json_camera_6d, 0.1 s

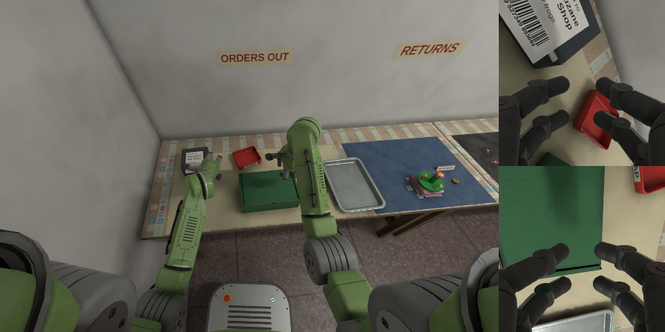R 138 10 749, -2 37 93, -12 -92 37, 22, tips 18 -19 147, 18 19 147, -18 19 147, -18 -19 147. L -150 -6 802, -3 -26 96, 36 -90 -23, 23, tips 19 20 146, 18 -19 147, -18 -20 147, -18 20 146. Base. Camera 1570, 0 -59 -81
{"right": {"position": [0.138, 0.010, 0.749], "rotation": [-0.993, 0.101, -0.067, -0.118, -0.923, 0.367], "gripper": 0.022, "thumb": [0.018, -0.019, 0.147], "index": [0.018, 0.019, 0.147], "middle": [-0.018, 0.019, 0.147], "ring": [-0.018, -0.019, 0.147]}, "left": {"position": [-0.150, -0.006, 0.802], "rotation": [-0.933, -0.338, -0.121, 0.357, -0.904, -0.234], "gripper": 0.023, "thumb": [0.019, 0.020, 0.146], "index": [0.018, -0.019, 0.147], "middle": [-0.018, -0.020, 0.147], "ring": [-0.018, 0.020, 0.146]}, "base": [0.000, 0.000, 0.000]}

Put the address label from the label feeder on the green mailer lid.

{"right": {"position": [0.151, -0.006, 0.751], "rotation": [-0.993, 0.099, -0.069, -0.116, -0.941, 0.319], "gripper": 0.022, "thumb": [0.018, -0.019, 0.147], "index": [0.018, 0.019, 0.147], "middle": [-0.018, 0.019, 0.147], "ring": [-0.018, -0.019, 0.147]}, "left": {"position": [-0.179, 0.004, 0.799], "rotation": [-0.975, -0.163, -0.150, 0.208, -0.911, -0.357], "gripper": 0.024, "thumb": [0.019, 0.020, 0.146], "index": [0.018, -0.020, 0.147], "middle": [-0.018, -0.020, 0.147], "ring": [-0.018, 0.020, 0.147]}, "base": [0.000, 0.000, 0.000]}
